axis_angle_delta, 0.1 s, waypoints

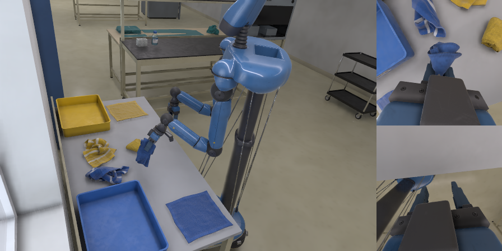R 395 -204 973, 0 0 -100, 66 -75 0, 59. L 451 229 1011, 42 19 -89, -4 -97 -23, 21. Base. Camera 77 1511 2045, 10 -84 -54, -98 -18 11

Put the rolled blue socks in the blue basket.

right position: 0.0 0.0 0.0; rotation: -0.08 -0.74 0.67 0.6
left position: 0.0 3.8 2.0; rotation: -0.30 -0.34 0.89 13.0; gripper: 1.8
base: 0.0 0.0 0.0
